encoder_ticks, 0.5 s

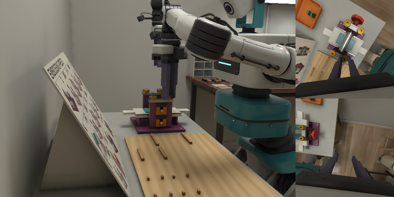R joints 152 70 -118 118 -57 108 -132, 313 -325 993, -1 0 -100, 1 -100 0, 60. L joints 103 18 -77 107 -73 102 -141, 353 28 924, 0 0 -100, -80 -60 0, 24. Torso joints 219. Base. Camera 602 976 1122, -18 -96 -21, -98 18 2
3782,2842,706,3395,1400,3279,549,60,3215,2257,1172,3267,1213,3211,438,24,219,0,0,2048

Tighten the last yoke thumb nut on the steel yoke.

3782,2842,706,3395,1400,3279,549,60,3208,2256,1179,3266,1209,3217,374,39,219,0,0,2048
